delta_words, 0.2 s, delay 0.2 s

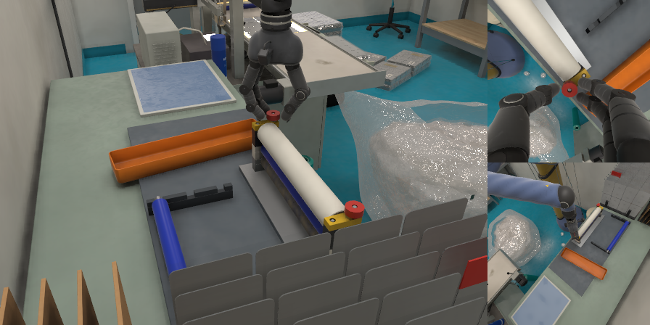R 57 412 845, 0 100 -1, -92 0 40, 31, tips 0 -28 176, 15 26 178, -15 26 178. Base. Camera 1442, -1 54 84, 100 2 0

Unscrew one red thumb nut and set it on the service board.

R up 1 ccw 2 close 12t500505500i500494500m500496500 B500500500
